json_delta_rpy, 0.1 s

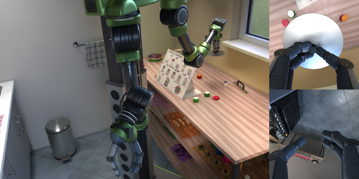R 351 -621 1179, 28 -42 -87, 36 88 -31, 36, tips 0 -27 145, 12 26 147, -12 26 147. L 136 771 1087, 0 0 -100, -52 85 0, 5, tips 0 12 144, 12 -14 146, -12 -8 145. Base. Camera 763 -1059 1762, -55 70 -45, 81 58 -9

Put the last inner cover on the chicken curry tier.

{"right": {"position": {"x": 0.2, "y": -0.4, "z": -0.3}}, "left": {"position": {"x": 0.2, "y": -0.4, "z": 0.3}, "grip": 0.00}, "base": {"forward": -16.8, "left": 11.9, "turn_left": 0.0}}
